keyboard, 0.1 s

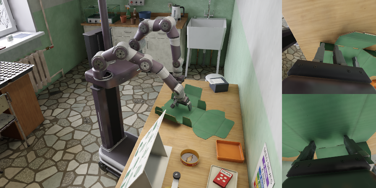R 268 927 1313, 29 88 38, -79 0 61, 93. L 233 859 1441, 1 100 0, 80 -1 -61, 30. Base. Camera 947, -3 52 85, 100 5 0

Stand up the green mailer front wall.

L> a4 z22
